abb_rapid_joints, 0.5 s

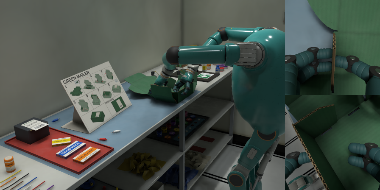R joints 93 40 -100 99 -103 24 -61, 469 66 39, 19 60 -78, 85 -49 -18, 51, tips 0 -36 130, 12 32 130, -12 32 131. L joints 91 45 -95 88 -122 56 -11, 613 129 40, 52 1 -86, 2 -100 0, 0, tips 0 8 129, 12 -6 131, -12 -7 130. Torso joints 478. Base. Camera -391 1674 709, 54 -77 -34, -82 -56 -4
T_ROB_R: MoveAbsJ [93.4,40.1,-99.7,98.7,-103.0,23.9,-60.7], vmax, fine, tool0;
T_ROB_R: g_MoveTo 50.8;
T_ROB_R: Set_thumb [0.0,-36.1,130.2];
T_ROB_R: Set_index [11.5,31.9,130.3];
T_ROB_R: Set_middle [-11.5,31.9,130.5];
T_ROB_L: MoveAbsJ [91.2,44.6,-94.8,87.7,-122.4,55.9,-10.7], vmax, fine, tool0;
T_ROB_L: g_MoveTo 0.0;
T_ROB_L: Set_thumb [0.0,8.1,129.0];
T_ROB_L: Set_index [11.5,-6.5,131.2];
T_ROB_L: Set_middle [-11.5,-6.5,130.1];
Set_torso [477.8];
Set_base [0.0,0.0,0.0];

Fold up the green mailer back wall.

T_ROB_R: MoveAbsJ [93.7,39.9,-99.6,97.6,-101.4,23.8,-62.1], vmax, fine, tool0;
T_ROB_R: g_MoveTo 37.4;
T_ROB_R: Set_thumb [0.0,-29.6,128.2];
T_ROB_R: Set_index [11.5,31.5,130.3];
T_ROB_R: Set_middle [-11.5,32.1,130.5];
T_ROB_L: MoveAbsJ [85.9,47.6,-96.4,102.9,-151.0,61.9,11.4], vmax, fine, tool0;
T_ROB_L: Set_thumb [0.0,-6.8,117.7];
T_ROB_L: Set_index [11.5,6.5,121.2];
T_ROB_L: Set_middle [-11.5,6.3,122.2];
